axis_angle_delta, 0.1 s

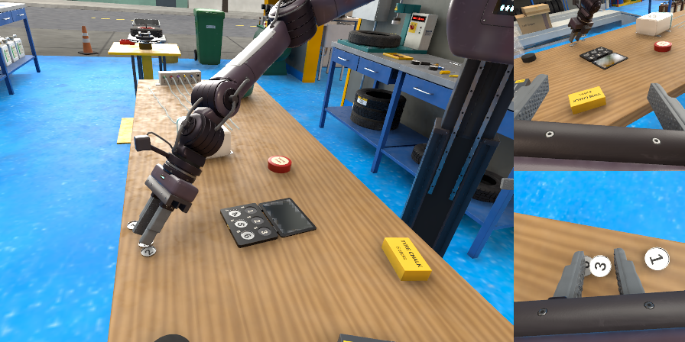R 653 -510 827, 62 -16 -76, -43 -89 -16, 31. L 339 67 960, 28 -95 -13, -94 -25 -21, 110. Camera 964 -135 1228, -78 -39 -49, -48 87 7

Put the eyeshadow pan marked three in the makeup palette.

right position: 0.0 0.2 -0.6; rotation: -0.44 -0.68 -0.60 0.2
left position: 0.0 0.0 0.0; rotation: -0.51 -0.86 -0.05 0.1
